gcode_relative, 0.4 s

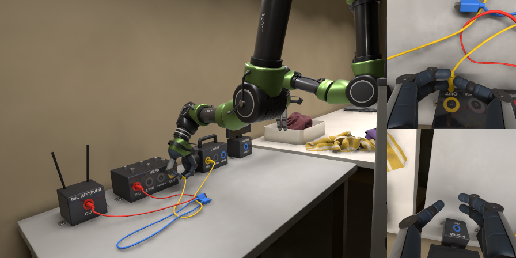R 400 -330 152, 0 0 -100, -34 94 0, 27, tips 0 -23 146, 12 21 146, -12 21 146. L 503 198 41, 0 0 -100, 4 100 0, 4, tips 0 11 127, 12 -9 129, -12 -10 130. Base. Camera -209 768 385, 73 -66 -18, -68 -73 -7

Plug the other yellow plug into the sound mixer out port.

T1 G91 G1 X0.0 Y0.0 Z0.0 A0.0 B0.0 C0.0 S27.4
T2 G91 G1 X14.8 Y1.7 Z0.4 A-0.5 B-0.1 C0.5 S0.0
T2 M100 (thumb) 0.0 -4.0 -2.9
T2 M100 (index) 0.0 3.3 -2.5
T2 M100 (middle) 0.0 3.5 -2.2
